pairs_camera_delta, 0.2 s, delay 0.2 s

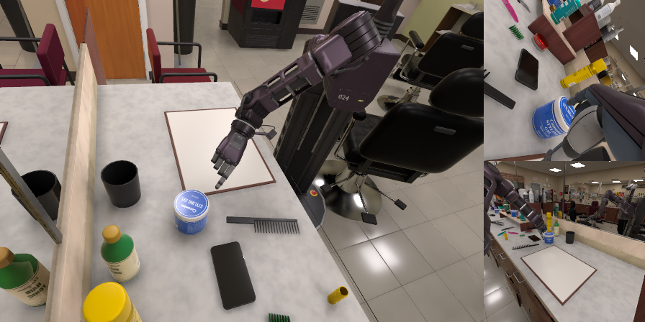R -51 36 665, -46 71 53, -17 51 -84, 61, tips 13 -11 103, 13 89 104, 5 37 63, -8 33 56, -18 32 51. Camera 622, 17 -68 -71

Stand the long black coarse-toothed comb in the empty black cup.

position x=+43 y=+21 z=+5 rotation rx=-4.0 ry=-10.8 rz=-13.3 grip=-1 thumb thumb_x=+0 thumb_y=+0 thumb_z=+0 index index_x=+0 index_y=+0 index_z=+0 middle middle_x=+0 middle_y=+0 middle_z=+0 ring ring_x=+0 ring_y=+0 ring_z=+0 little little_x=+0 little_y=+0 little_z=+0
